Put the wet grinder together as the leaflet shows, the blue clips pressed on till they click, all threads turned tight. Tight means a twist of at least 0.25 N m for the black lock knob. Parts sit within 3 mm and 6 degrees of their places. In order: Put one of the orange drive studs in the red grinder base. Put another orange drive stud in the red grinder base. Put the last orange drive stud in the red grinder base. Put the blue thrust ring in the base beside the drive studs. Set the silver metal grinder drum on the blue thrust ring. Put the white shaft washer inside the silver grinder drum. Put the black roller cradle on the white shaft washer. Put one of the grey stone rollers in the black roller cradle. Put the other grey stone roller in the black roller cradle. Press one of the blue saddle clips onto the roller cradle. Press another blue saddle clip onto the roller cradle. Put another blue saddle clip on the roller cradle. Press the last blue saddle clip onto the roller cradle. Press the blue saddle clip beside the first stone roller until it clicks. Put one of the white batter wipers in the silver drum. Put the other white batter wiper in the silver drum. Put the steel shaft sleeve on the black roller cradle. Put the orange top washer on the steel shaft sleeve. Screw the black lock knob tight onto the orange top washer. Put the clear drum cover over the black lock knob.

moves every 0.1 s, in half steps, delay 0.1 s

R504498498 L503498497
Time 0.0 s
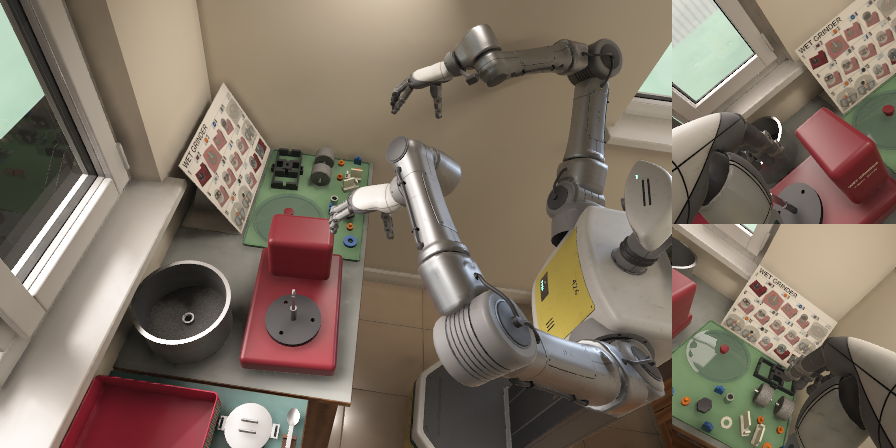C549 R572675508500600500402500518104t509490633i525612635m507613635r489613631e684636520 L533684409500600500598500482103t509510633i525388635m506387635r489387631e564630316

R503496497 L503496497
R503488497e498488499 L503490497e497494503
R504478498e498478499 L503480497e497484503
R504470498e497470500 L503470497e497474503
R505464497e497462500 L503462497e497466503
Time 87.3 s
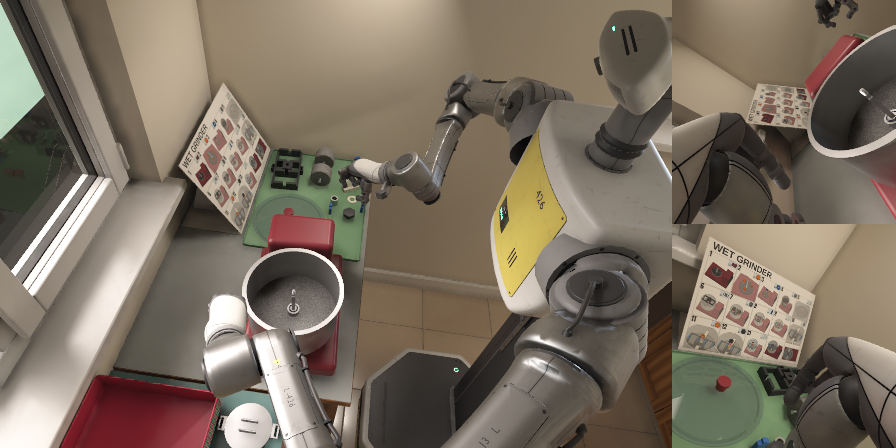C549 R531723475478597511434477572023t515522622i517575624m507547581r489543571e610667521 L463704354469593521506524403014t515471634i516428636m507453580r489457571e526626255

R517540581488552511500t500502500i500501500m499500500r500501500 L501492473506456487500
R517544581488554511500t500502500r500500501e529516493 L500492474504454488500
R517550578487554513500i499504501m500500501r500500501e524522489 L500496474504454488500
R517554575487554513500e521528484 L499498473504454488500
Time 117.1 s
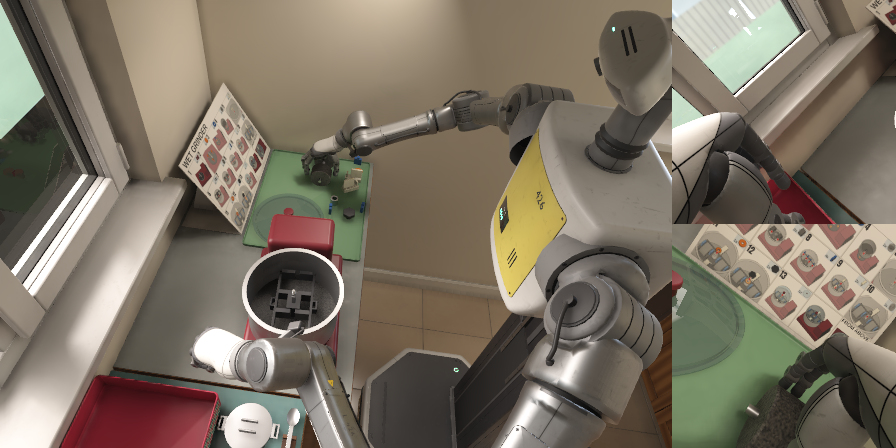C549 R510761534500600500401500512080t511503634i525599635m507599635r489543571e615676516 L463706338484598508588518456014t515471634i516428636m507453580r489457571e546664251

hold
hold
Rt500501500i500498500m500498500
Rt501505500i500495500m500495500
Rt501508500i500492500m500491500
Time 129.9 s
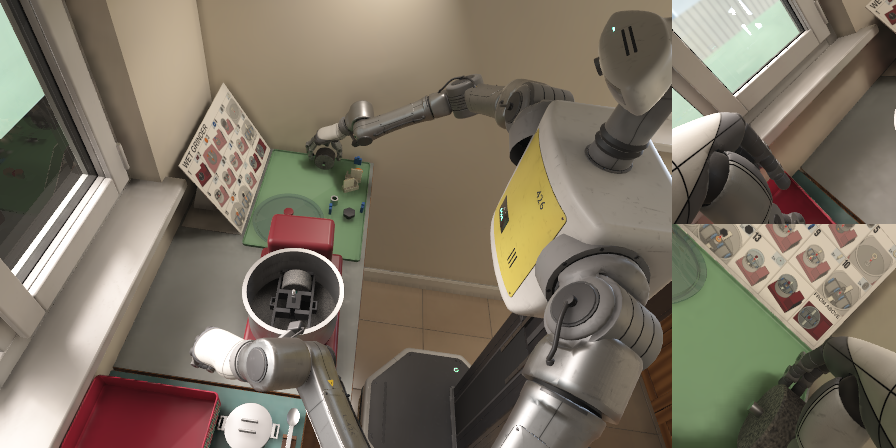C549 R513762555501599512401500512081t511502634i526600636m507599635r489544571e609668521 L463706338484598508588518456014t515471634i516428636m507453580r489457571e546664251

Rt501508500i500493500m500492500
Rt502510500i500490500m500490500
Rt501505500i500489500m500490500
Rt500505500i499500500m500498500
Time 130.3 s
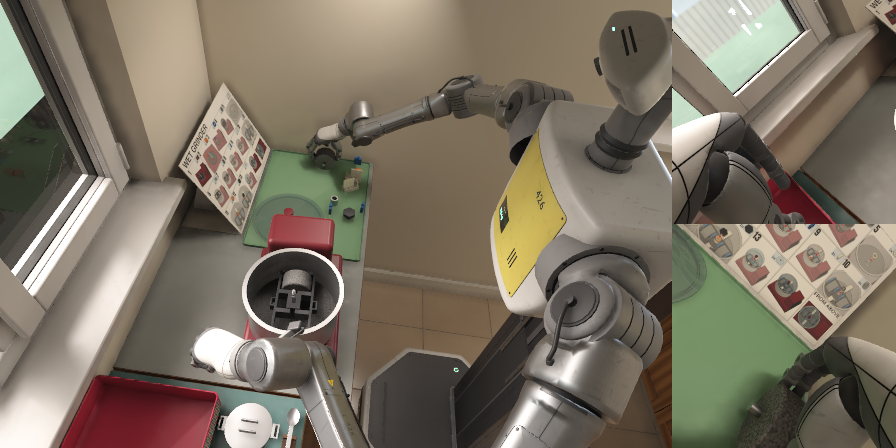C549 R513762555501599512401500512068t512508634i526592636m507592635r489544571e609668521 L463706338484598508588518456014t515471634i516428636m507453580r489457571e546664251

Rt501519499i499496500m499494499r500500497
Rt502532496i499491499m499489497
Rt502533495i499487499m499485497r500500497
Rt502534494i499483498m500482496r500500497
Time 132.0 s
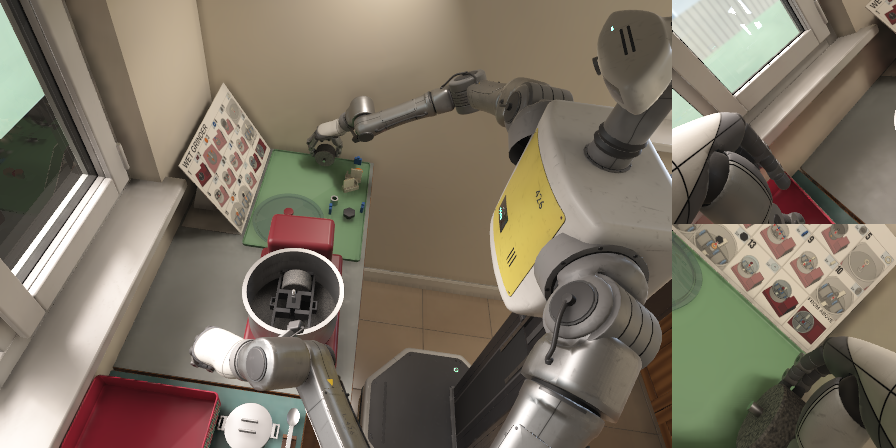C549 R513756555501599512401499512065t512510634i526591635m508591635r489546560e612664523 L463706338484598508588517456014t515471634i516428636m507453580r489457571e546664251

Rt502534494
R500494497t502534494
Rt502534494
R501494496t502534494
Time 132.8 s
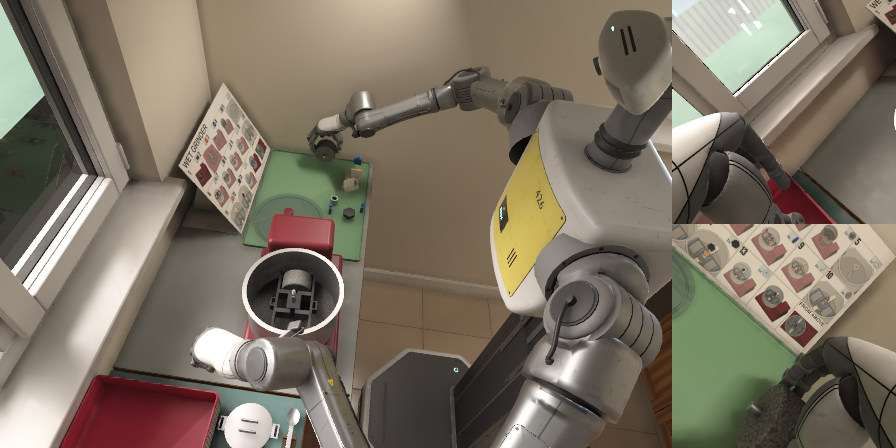C549 R513752555502599511401500516065t512510634i526591635m508591635r489546560e614664523 L463706338484598508588518456014t515471634i516428636m507453580r489457571e546664251

R501504483502536501500t502534494
R498506483502540501500t502534494e498560465
R498516486503534500500t502534494e489552466
R499524492503524500500t502534494e484544469
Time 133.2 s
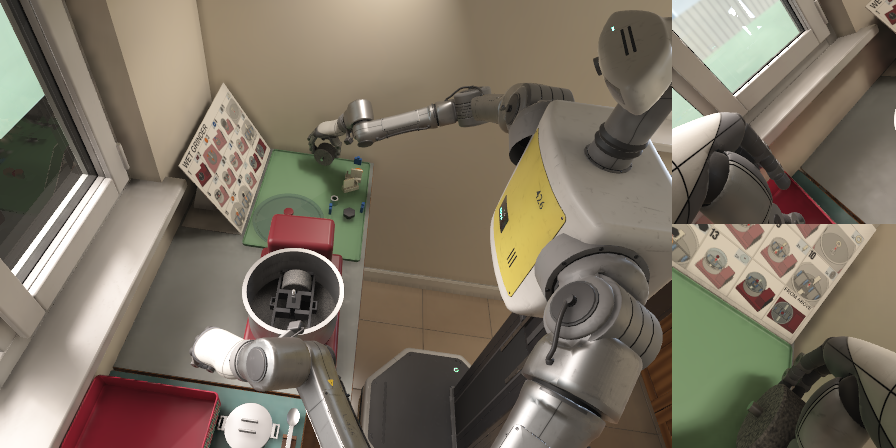C549 R513754552504599511408500539065t512510634i526591635m508591635r489546560e615675517 L463706338484598508588518456014t515471634i516428636m507453580r489457571e546664251

R502530494t502534494e484532475
R503526497t501534494e485520483
R501512496502500501500t501534494e489510491
R503500497t501534494
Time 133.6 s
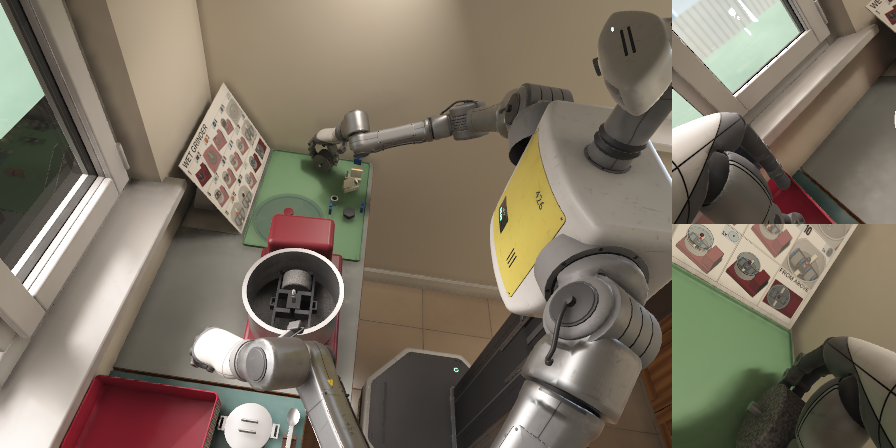C549 R513761551506599511413500549065t512510634i526591635m508591635r489546560e613682511 L463706338484598508588518456014t515471634i516428636m507453580r489457571e546664251

Rt501534494
Rt501534494
R501496498t501526497i499488500m499486498
Rt500509500i500496500m500495500
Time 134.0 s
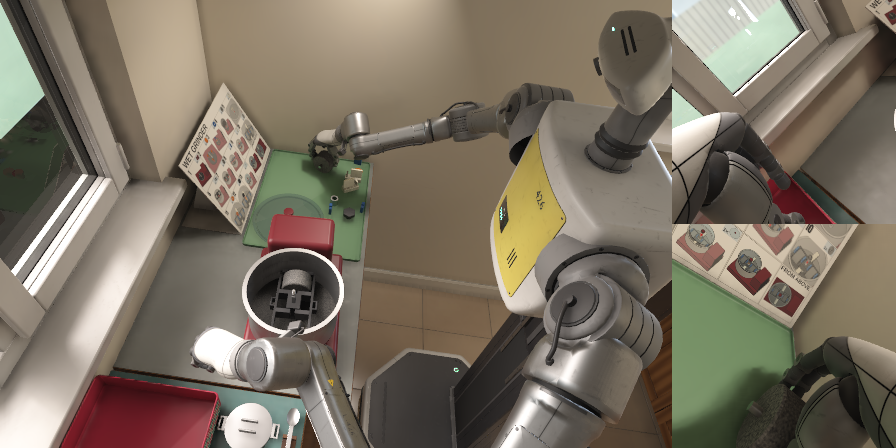C549 R513762551505599512413499549065t512510634i526591635m508591635r489546560e613682511 L463706338484598508588518456014t515471634i516428636m507453580r489457571e546664251

Rt500499500i500501500m500501500
hold
Ri500501500
Rt500500499i500501500m500501500
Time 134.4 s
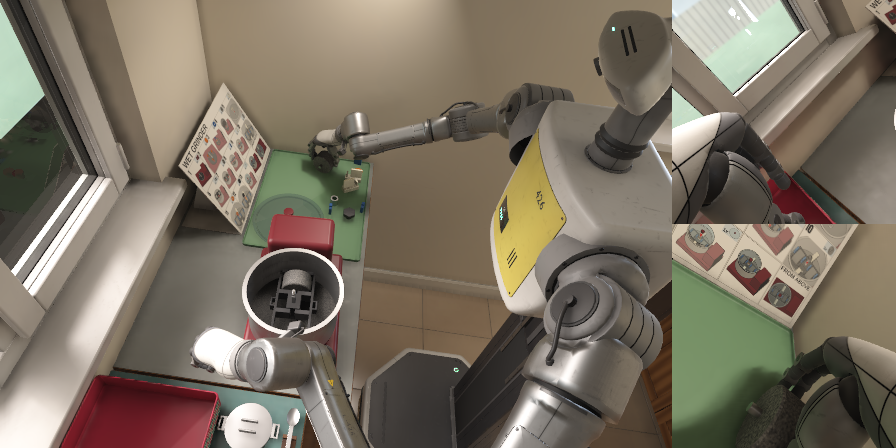C549 R513761551505599512413499549069t511507634i526593636m508593635r489546560e613682511 L463706338484598508588518456014t515471634i516428636m507453580r489457571e546664251

R501496498t500498500i500503500m500503500
R501482498t499494500i500505500m500506500r500499503
R503466497t499497500m499504500r500498506
R503452497i499501500m499501500r500497507
R504450498t500502500r500499506
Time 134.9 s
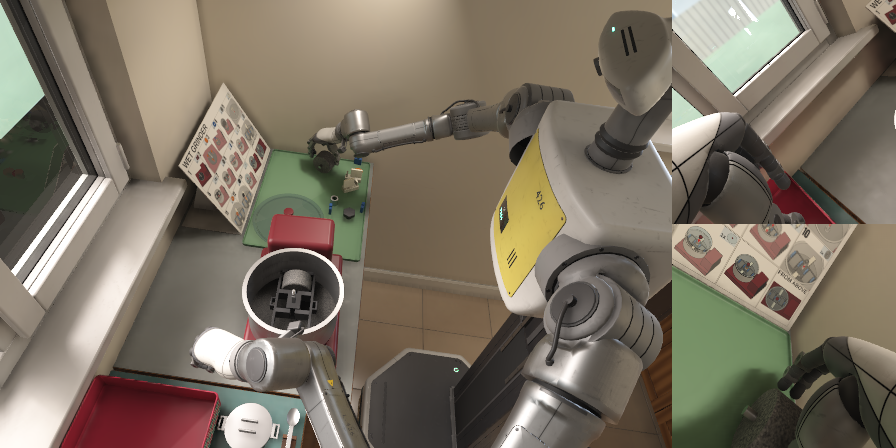C549 R513758551505599512413499549079t511503634i526598636m507598636r489545563e614681512 L463706338484598508588518456014t515471634i516428636m507453580r489457571e546664251

R501464498r500500505
Rr500500503
hold
Rr500500501
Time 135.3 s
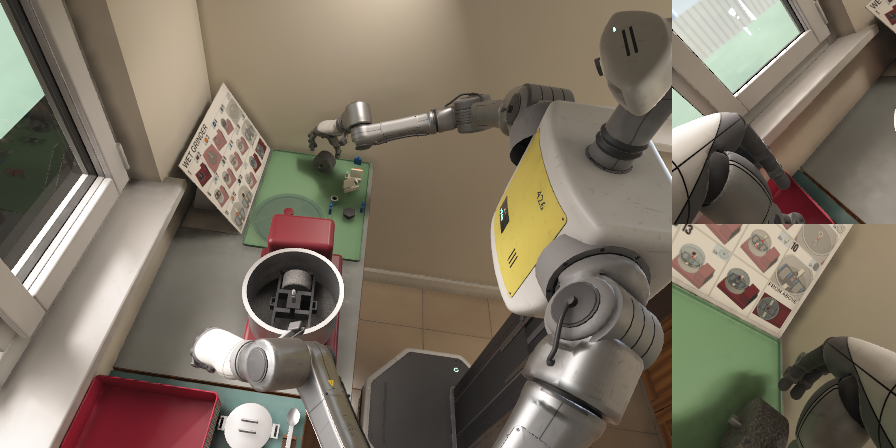C549 R513751551505599512413499549076t511505634i525597636m507597636r489544570e616677515 L463706338484598508588518456014t515471634i516428636m507453580r489457571e546664251

R504496498497500500500t500498500i500501500m500501500
R504480501491500505500i500502500m500502500
R504468501484498507500
R504480501484498507500
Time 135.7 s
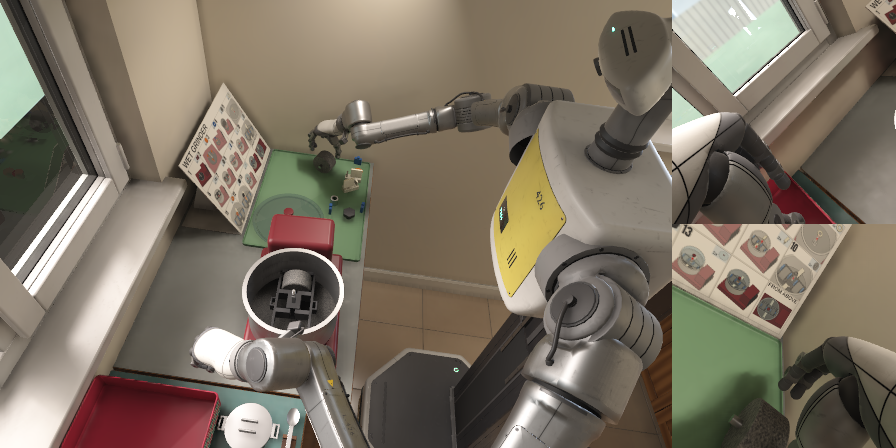C549 R513750551504600509413499549078t511504634i525598636m507598636r489544571e616676516 L463706338484598508588518456014t515471634i516428636m507453580r489457571e546664251

R504500501488500506500
R503506500495500503500
R501500498
hold
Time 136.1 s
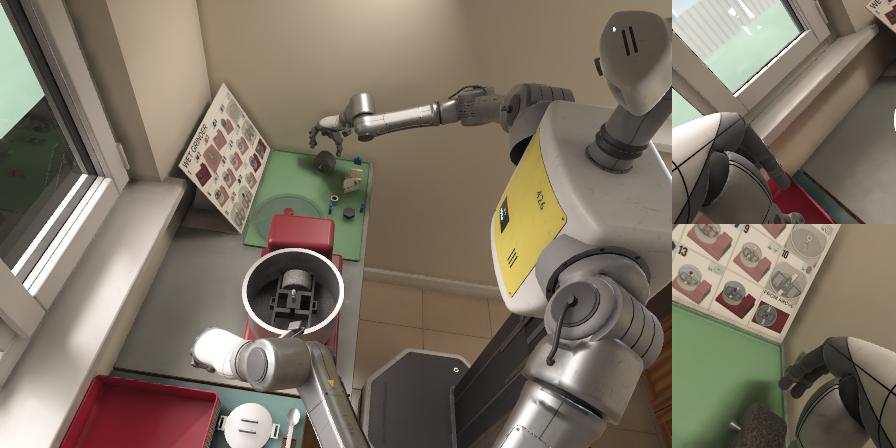C549 R513749551500600500413500549080t511503634i525599636m507599636r489544571e618673517 L463706338484598508588518456014t515471634i516428636m507453580r489457571e546664251

hold
R501514498
R503534500
R503544500
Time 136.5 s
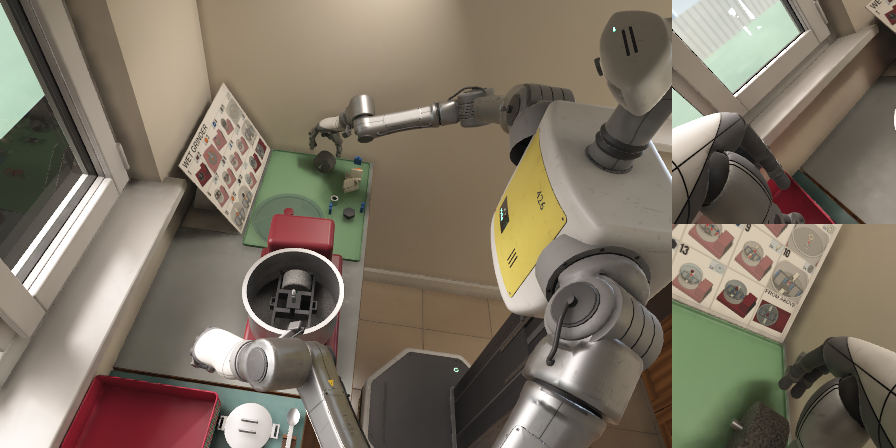C549 R513751551500600500413500548080t511503634i525599636m507599636r489544571e617674517 L463706338484598508588518456014t515471634i516428636m507453580r489457571e546664251

R501542498
R501536498
R501530498
R501516498
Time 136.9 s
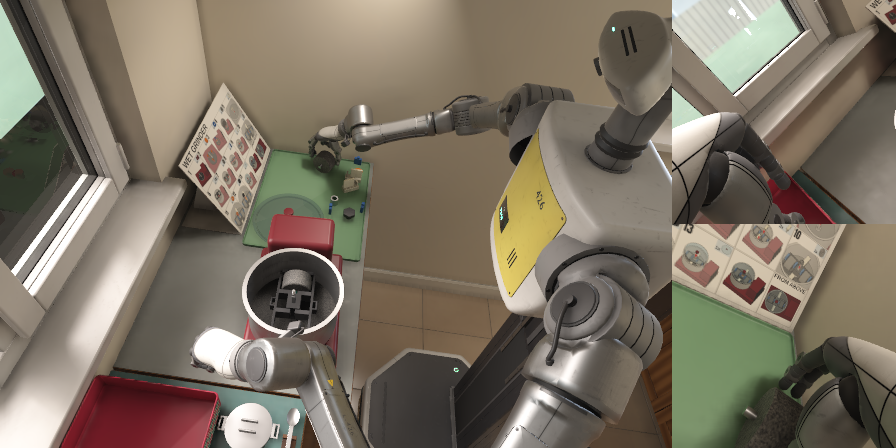C549 R513760551500600500413500548080t511503634i525599636m507599636r489544571e615679514 L463706338484598508588518456014t515471634i516428636m507453580r489457571e546664251

hold
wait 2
Rt500503500i500499500m500498500
Rt501506500i500496500m500495500
Rt501509501i500492500m500492500
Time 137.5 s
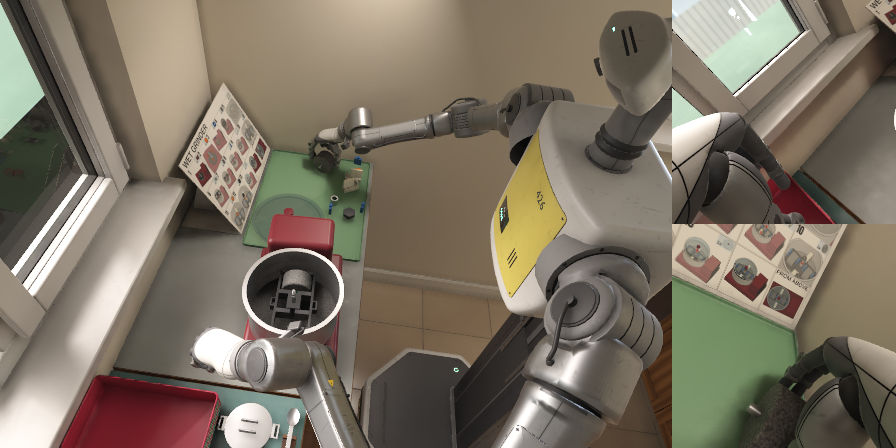C549 R513762551500600500413500549078t511505634i525598636m507598636r489544571e614680513 L463706338484598508588518456014t515471634i516428636m507453580r489457571e546664251

Rt502510501i500490500m500490500
Rt500499500i500490500m500490500
Rt500506500i500499500m500498499
Rt501521498i499495500m500494498r500500497
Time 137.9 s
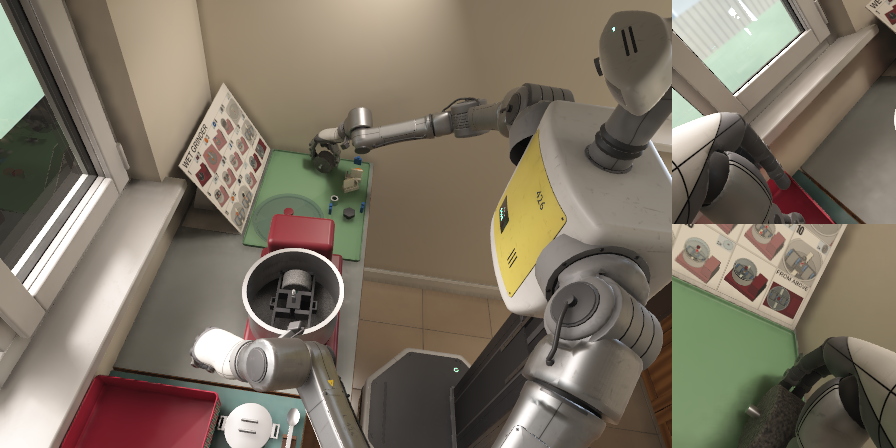C549 R513762551500600500413500548068t511506634i526590636m507590636r489544571e614680513 L463706338484598508588518456014t515471634i516428636m507453580r489457571e546664251

Rt503535495i499491499m500490497
Rt502534494i499486499m500486497r500500497
Rt502533494i499483498m499482497r500500497
Rt502533494i499482498r500500497
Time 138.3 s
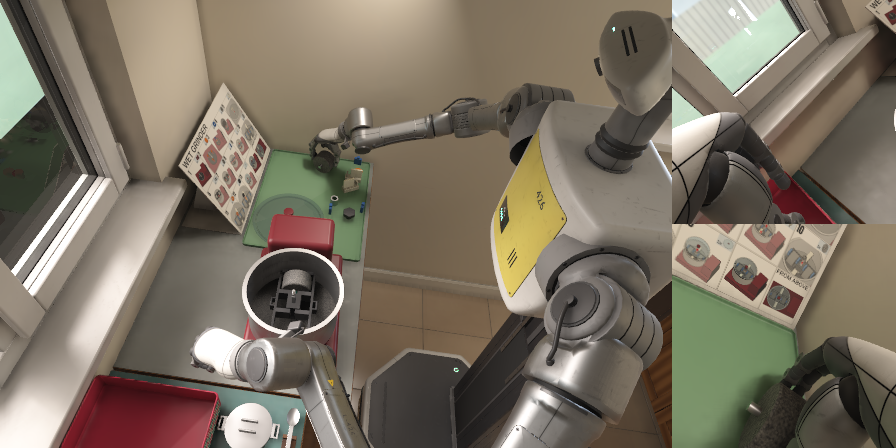C549 R513762551500600500413500549066t512511634i526593635m507593635r489544568e614680513 L463706338484598508588518456014t515471634i516428636m507453580r489457571e546664251

Rt502533494r500500497
Rt502533494i499483499r500501497
R503494497t502534494r500501497
R504480498t502534494r500501497
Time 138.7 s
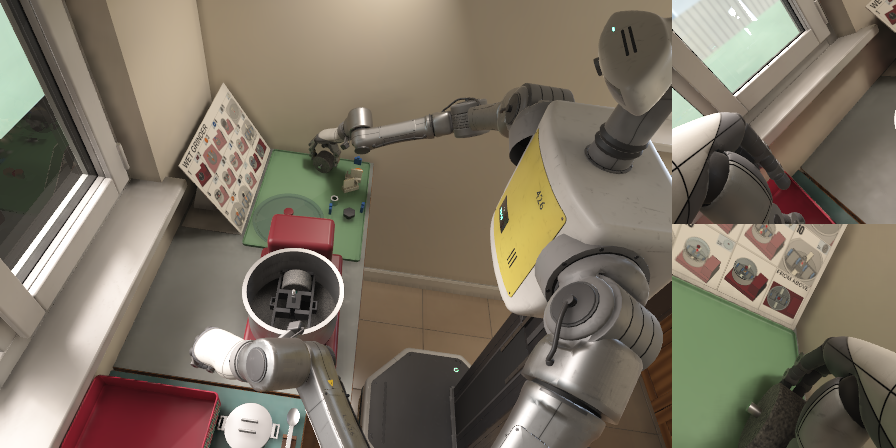C549 R513762551500600500413500549065t512511634i526592635m507592635r489544564e614680513 L463706338484598508588518456014t515471634i516428636m507453580r489457571e546664251

R501460498t502533494
R500430497t502534494r500501498
R500406487t502534494
R498402455500496500500t502533494r500501499e524458527
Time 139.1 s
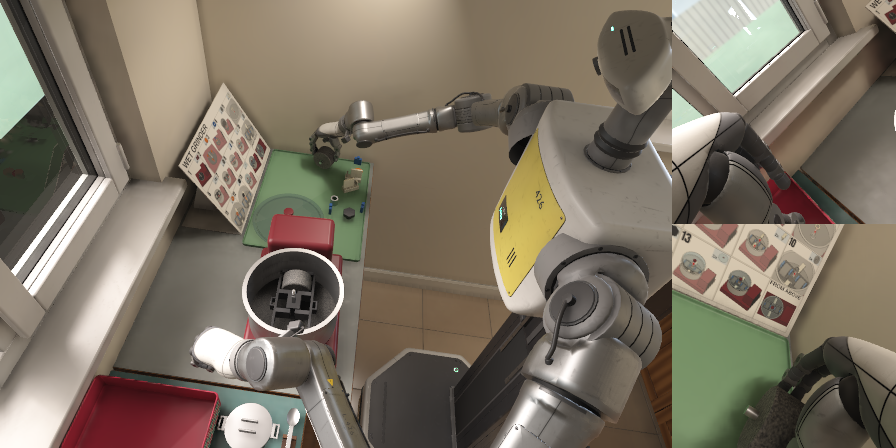C549 R513753551500600500413500549064t512511634i526591636m506591635r489546561e616677515 L463706338484598508588517456014t515471634i516428636m507453580r489457571e546664251

R494414418500494500500t502533494e522470518
R490424394500494500500t502533494e514486508
R489430386500492500500t502533494e505494504
R489436383498490499500t502533494e496498502
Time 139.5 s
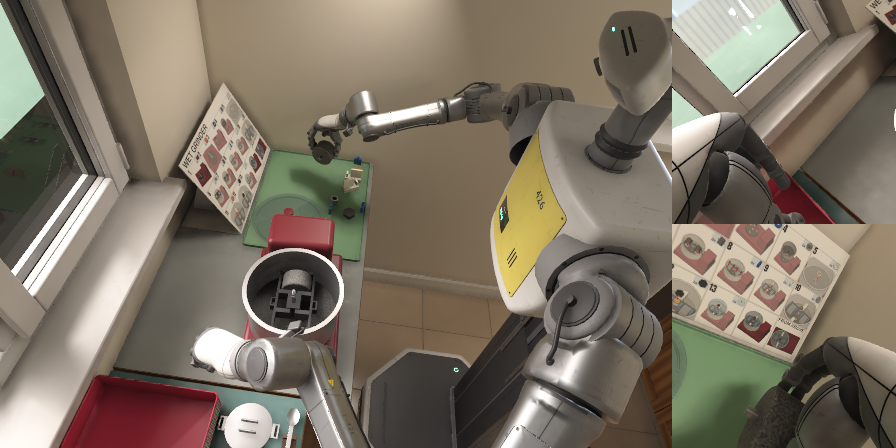C549 R511736534500600501411499545064t512511634i526591636m506591635r489546560e622671519 L463706338484598508588518456014t515471634i516428636m507453580r489457571e546664251

R490438382497490500500t502533494e487502500
R489440380497490500500t502533494e477508497
R489444380498490499500t502533494m500483497e468512495
R487444379500490500500t502533494e458514492
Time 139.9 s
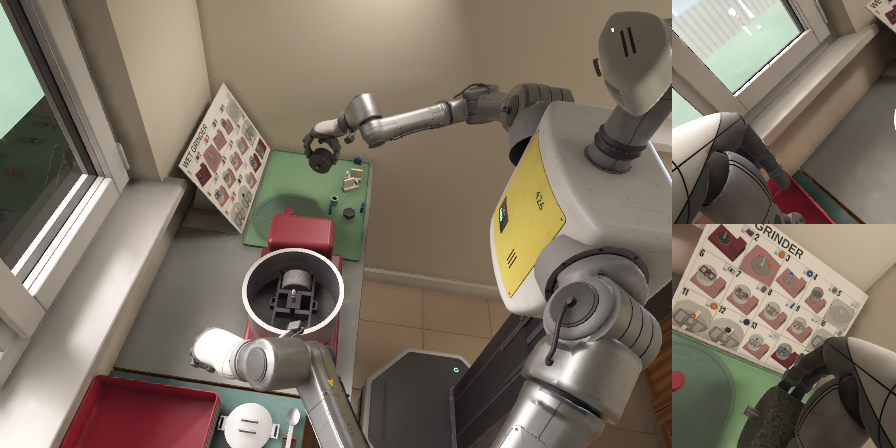C549 R509725510500600500408500539064t512511634i526591636m506591635r489546560e621672518 L463706338484598508588518456014t515471634i516428636m507453580r489457571e546664251

R488448378500490500500t502533494e450520488
R488450378500492500500t502533494e441524484
R490450376498492499500t502533494e432526479
R488452378498490499500t502533494e425528473
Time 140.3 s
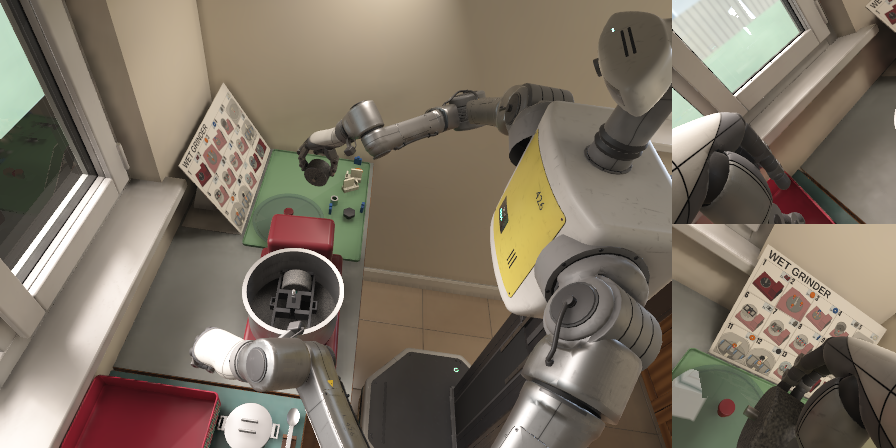C549 R506715486499600501406499534064t512511634i526591636m507591636r489546560e612676516 L463706338484598508588517456014t515471634i516428636m507453580r489457571e546664251

R488454378498490499500t502533494e417530466
R488456378500490500500t502533494e411532457
R490458376499490502500t502533494e407530450
R490462376498490499500t502533494e403528442
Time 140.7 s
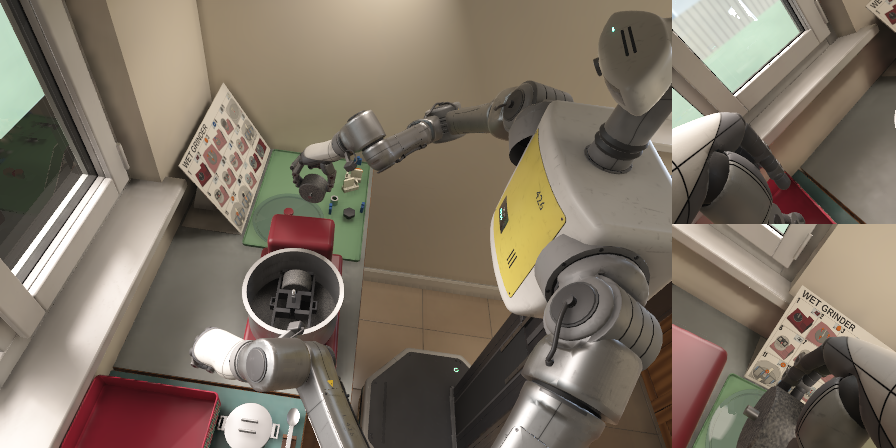C549 R504706460500600501404499527064t512511634i526591636m507591636r489546560e596682509 L463706338484598508588517456014t515471634i516428636m507453580r489457571e546664251

R488464375498490499500t502533494e400524432
R488466375500490500500t502533494e401520425
R490470376500492500500t502533494e406518419
R490474376498492499500t502533494e411514413
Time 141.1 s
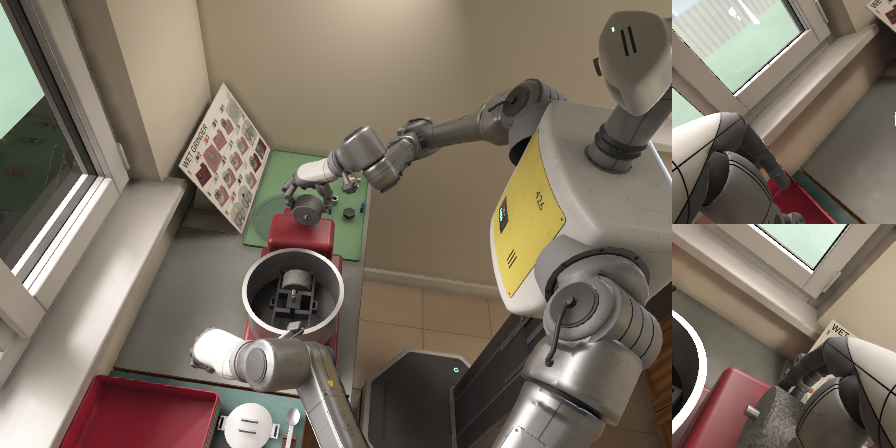C549 R501700434500600501402499521064t512511634i526591636m507591636r489546560e576688495 L463706338484598508588517456014t515471634i516428636m507453580r489457571e546664251

R488478375498490499500t502533494e416510409
R488486375500490500500t502533494e425506406
R488490375499490502500t502533494e433502405
R490500376497492500500t502533494e446500408
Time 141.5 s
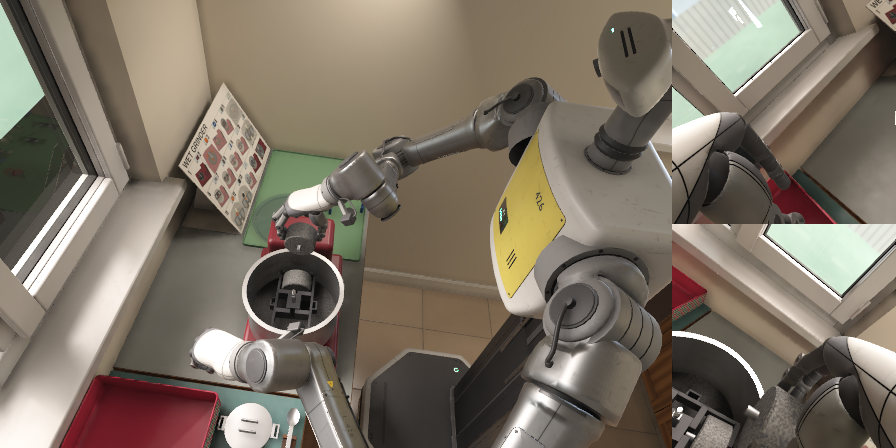C549 R498697408500600501401500514064t512511634i526591636m507591636r489546560e559690475 L463706338484598508588518456014t515471634i516428636m507453580r489457571e546664251

R490514379497492500500t502533494e458502409
R492534386499490502500t502533494e474504420
R492554398499490502500t502533494e489508434
R494574428t502533494e507514459
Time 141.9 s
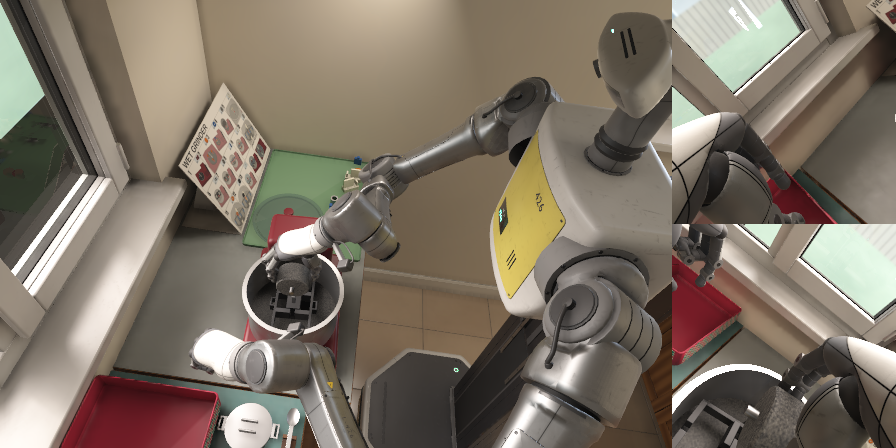C549 R495702382500600501400500508064t512511634i526591636m507591636r489546560e549691456 L463706337484598508588518456014t515471634i516428636m507453580r489457571e546664251

R498582458497496500500t502533494e517520483
R503572484t502533494e521518499
R504554498t502533494
R502528504t502533494
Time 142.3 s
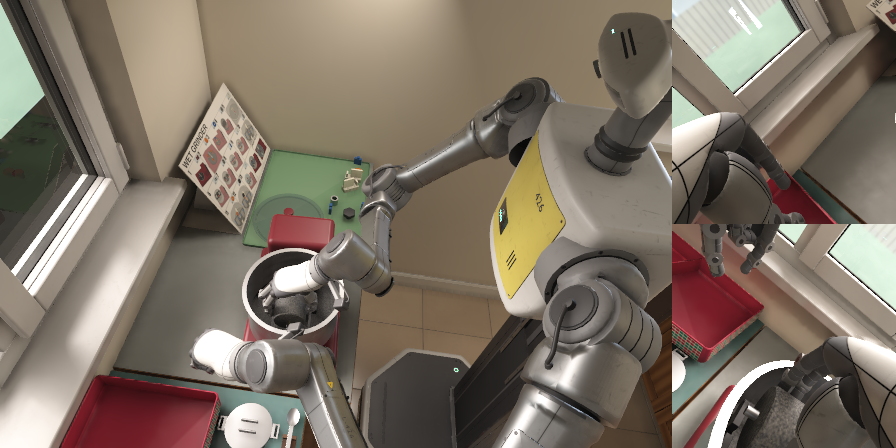C549 R494718373500600501400500505064t512511634i526591636m507591636r489546560e552694450 L463706337484598508588518456014t515471634i516428636m507453580r489457571e546664251

Rt502533494
Rt502533494
R503496503500498500500t502533494
Rt502533494
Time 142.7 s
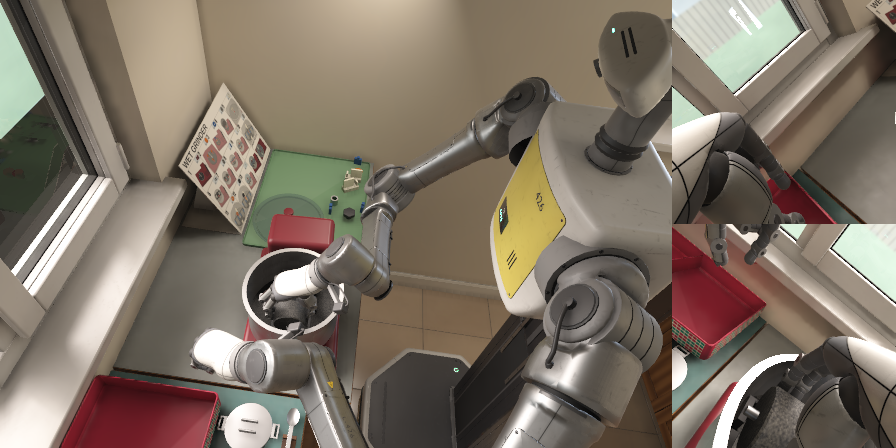C549 R494721373500600500400500505064t512511634i526591636m507591636r489546560e554695451 L463706337484598508588518456014t515471634i516428636m507453580r489457571e546664251

R502494504500500500500t502533494
R502496504t502533494
R503502505500506500500t502533494
R505510507499508502500t502533494
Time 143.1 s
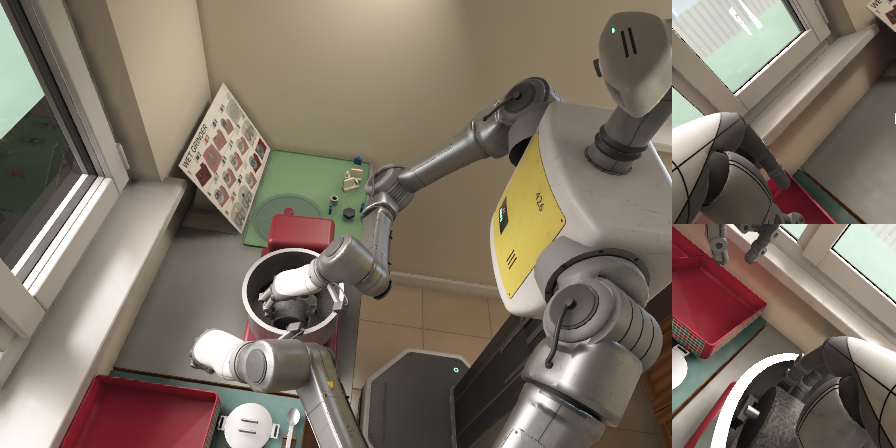C549 R494721374500600500400500505064t512511634i526591636m507591636r489546560e554695451 L463706337484598508588518456014t515471634i516428636m507453580r489457571e546664251

R505522504499506502500t502533494
R505534504t502533494
R503536503t502533494
R503532503t502533494
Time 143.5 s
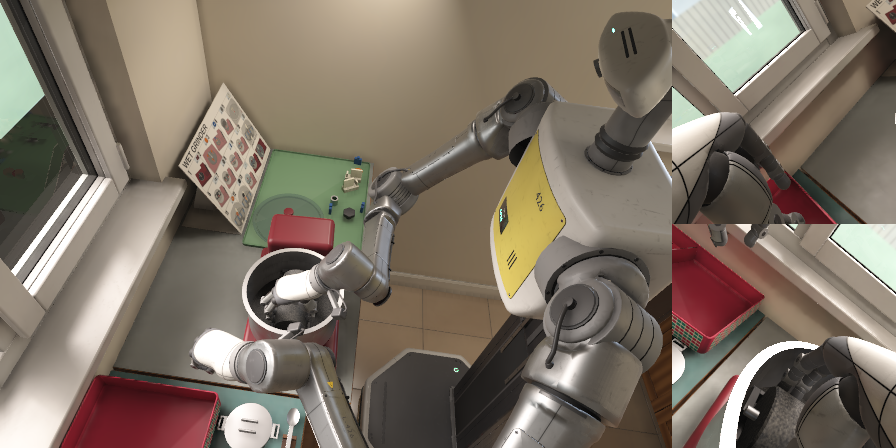C549 R495727374500600500400500509064t512511634i526591636m507591636r489546560e556697451 L463706337484598508588518456014t515471634i516428636m507453580r489457571e546664251

R502518501t502533494
Rt502533494
Rt502533494
R504494501t502533494
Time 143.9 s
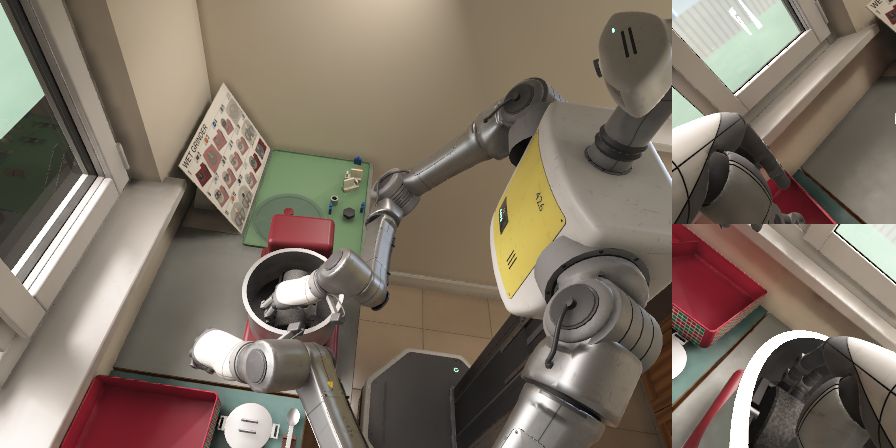C549 R495731374500600500400500509064t512511634i526591636m507591636r489546560e558698451 L463706337484598508588518456014t515471634i516428636m507453580r489457571e546664251

Rt502533494
Rt502533494
R503494503t502533494
R505494504t502533494
Rt502533494e493496505
R505496504t502533494
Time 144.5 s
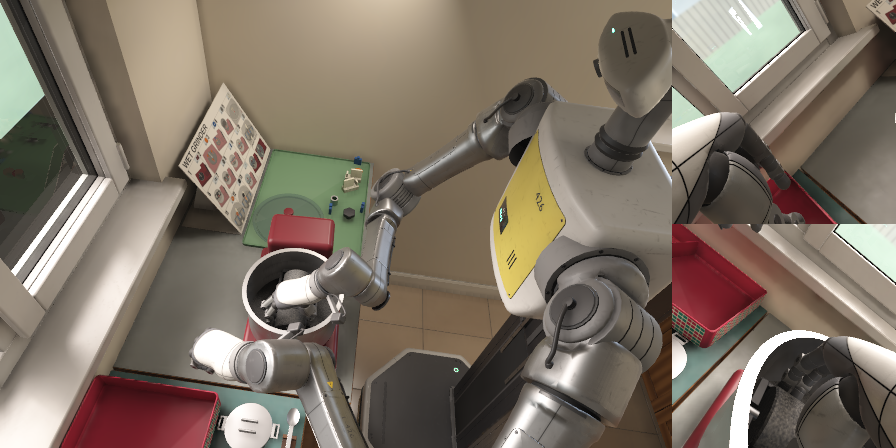C549 R495731374499600500400499509064t512511634i526591636m507591636r489546560e558698451 L463706337484598508588518456014t515471634i516428636m507453580r489457571e546664251

Rt502533494
Rt502533494
R502498504t501519498i499491499m500491498
Rt500502500i500499500m500499500
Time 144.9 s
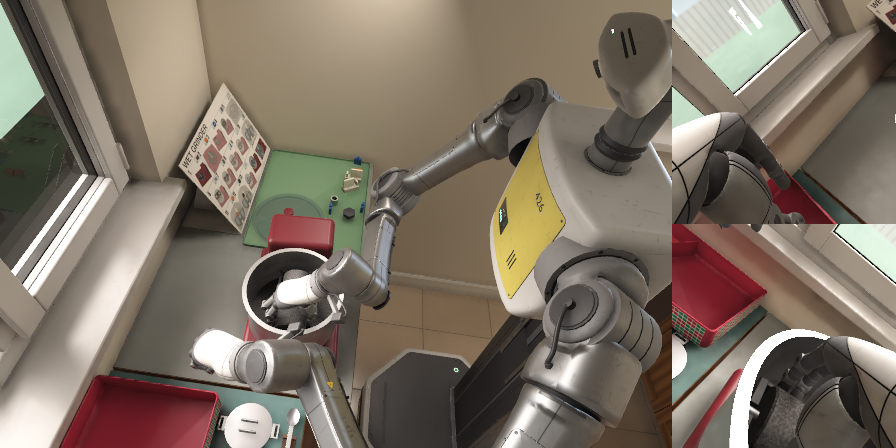C549 R495731374499600500400499509064t512511634i526591636m507591636r489546560e558698452 L463706337484598508588518456014t515471634i516428636m507453580r489457571e546664251

Rt500499500i500501500m500501500
hold
R503496503t500499500i500502500m500502500
Rt499496500i500504500m500503500r500499503
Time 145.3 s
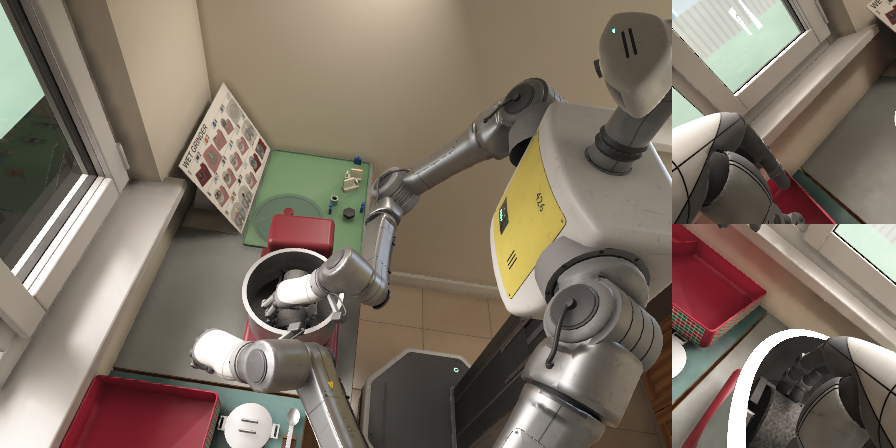C549 R495731375499600500400499509065t512510634i526592636m507592636r489546560e558698452 L463706337484598508588518456014t515471634i516428636m507453580r489457571e546664251

R502490501t499494500i500507500m500506500r500498506
R502476501i500505500m500504500r500497507
R503462500t500498500i500501500m500501500r500499506
R504454501r500500505
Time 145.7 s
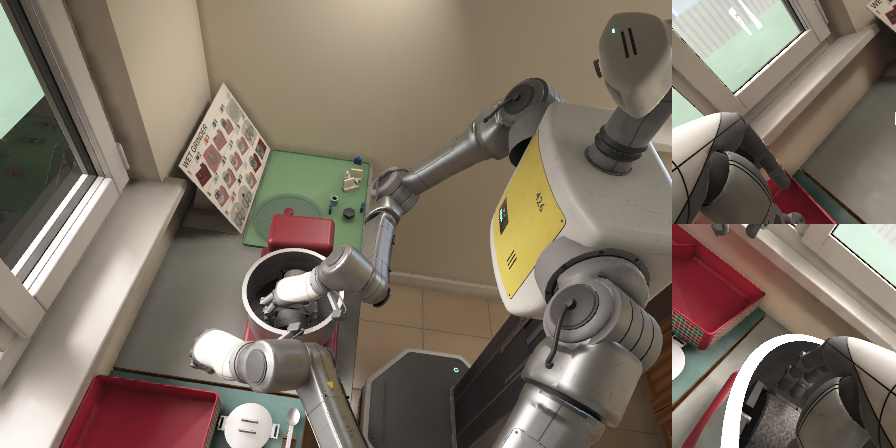C549 R495728375499600500400499509077t511505634i526598636m507597636r489543567e557698452 L463706337484598508588518456014t515471634i516428636m507453580r489457571e546664251

R503460503r500500503
R502476501
Rr500500501
hold
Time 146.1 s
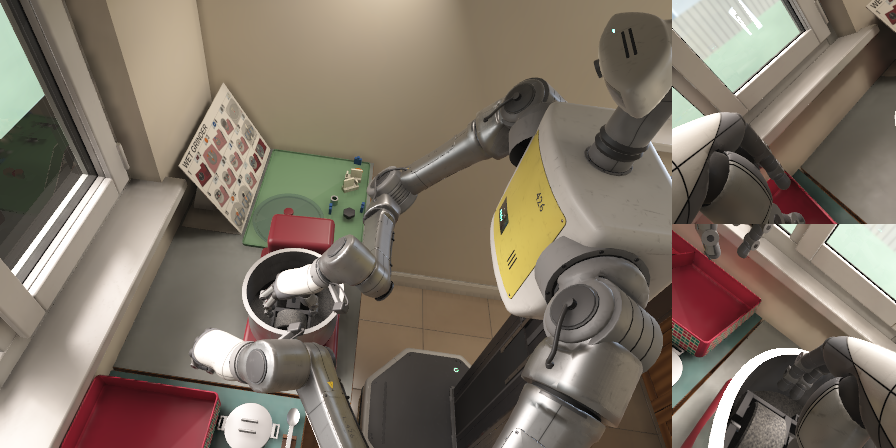C549 R495722375499600500400499509076t511505634i526597636m507597636r489543571e555697451 L463706337484598508588518456014t515471634i516428636m507453580r489457571e546664251

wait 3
Rt500499500i499502500m499496499
Rt499495500i496507500m498480491
Rt498489500i493510500m498457470
Rt498487499i493511499m500458453
